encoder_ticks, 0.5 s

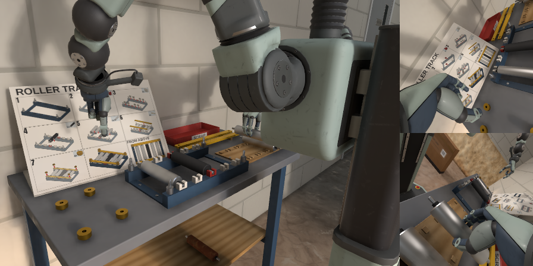R joints 141 61 19 121 27 -31 -122, 367 -236 76, -1 1 -100, 0 100 1, 30, tips 12 17 104, 20 60 105, 5 60 105, -8 34 51. L joints 170 19 -38 129 -27 -15 -56, 400 335 193, 0 -1 -100, -91 42 0, 29, tips 13 -11 104, 12 -67 105, 5 -37 62, -8 -34 55. Torso joints 713. Base. Camera -191 614 375, 67 -68 -29, -71 -71 2
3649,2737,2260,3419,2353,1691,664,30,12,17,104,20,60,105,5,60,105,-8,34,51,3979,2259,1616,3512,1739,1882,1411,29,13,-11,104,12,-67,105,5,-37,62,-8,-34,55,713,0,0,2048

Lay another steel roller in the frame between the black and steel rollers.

3617,2607,2426,3495,2293,1759,907,16,13,31,101,19,51,104,5,55,103,-8,35,48,3978,2259,1616,3512,1739,1883,1412,29,13,-10,105,12,-67,105,5,-37,61,-8,-34,54,713,0,0,2048
